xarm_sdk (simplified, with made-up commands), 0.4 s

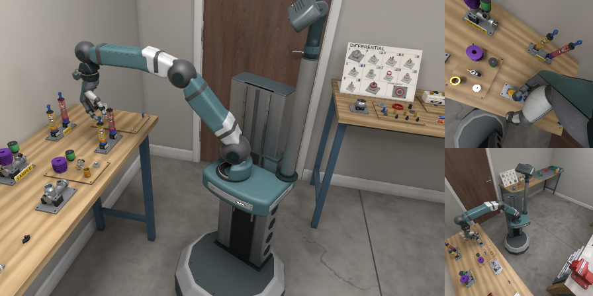R 309 -474 161, -9 59 -80, 12 -79 -60, 24, tips 15 19 124, 16 73 125, 6 43 74. Base. Camera 968 582 790, -68 -49 -54, -61 79 6
arm.set_servo_cartesian([309.1, -473.8, 161.3, -143.1, 0.1, 8.7])
arm.set_gripper_position(213)
arm.move_thumb(14.7, 19.3, 124.2)
arm.move_index(16.5, 73.4, 125.1)
arm.move_middle(5.7, 43.3, 74.0)
base.move(0.0, 0.0, 0.0)

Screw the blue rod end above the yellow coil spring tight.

arm.set_servo_cartesian([314.9, -472.3, 163.9, -143.1, 0.1, 9.0])
arm.set_gripper_position(117)
arm.move_thumb(15.0, 29.0, 122.7)
arm.move_index(15.5, 66.0, 123.7)
arm.move_middle(6.2, 43.3, 72.0)
base.move(-0.4, 0.0, -0.1)
